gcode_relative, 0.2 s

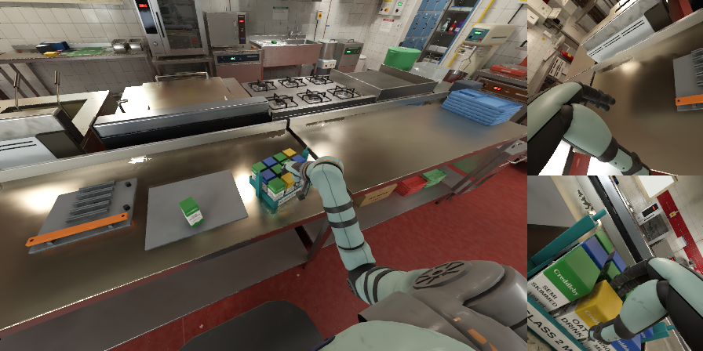R 485 -299 107, 28 -11 -95, 94 24 25, 51, tips 11 6 105, 19 69 107, 2 69 108. L 420 504 335, 0 0 -100, -77 -64 0, 81, tips 13 10 103, 18 -89 104, 3 -90 105. Base. Head -22 41. Camera 108 -30 568, 65 -28 -71, -37 -93 3

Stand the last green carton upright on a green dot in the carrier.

T1 G91 G1 X-0.2 Y0.1 Z10.9
